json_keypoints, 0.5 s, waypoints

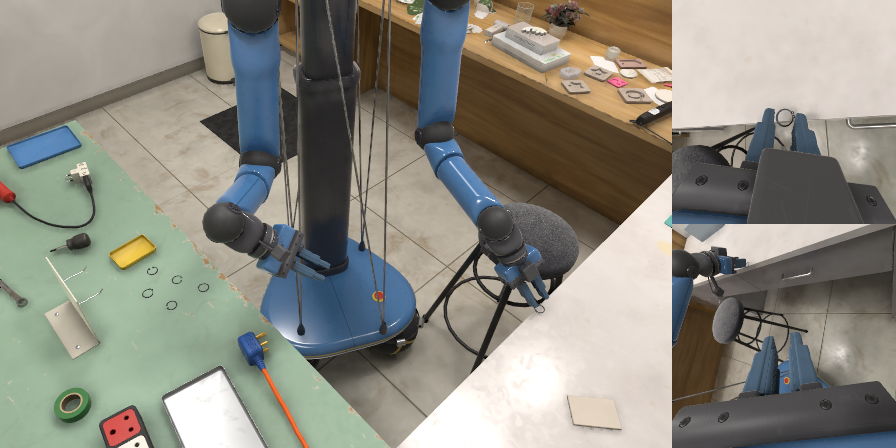R 459 -184 194, 22 76 -61, 65 -58 -49, 16. L 556 314 41, 46 44 -77, 21 -90 -38, 22. Base. Camera 1107 -368 1018, -66 22 -72, 29 96 2
{"right": {"points": [432.8, -275.1, 267.5, 447.3, -173.5, 202.7, 471.0, -194.6, 185.0]}, "left": {"points": [500.7, 261.6, 133.2, 560.8, 295.4, 32.7, 551.7, 333.5, 49.0]}, "base": [0.0, 0.0, 0.000]}

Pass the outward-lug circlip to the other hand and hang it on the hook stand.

{"right": {"points": [432.7, -275.0, 267.4, 447.2, -173.4, 202.6, 470.9, -194.6, 185.0]}, "left": {"points": [454.2, 255.3, 96.8, 539.1, 300.1, 21.6, 540.1, 329.4, 52.2]}}
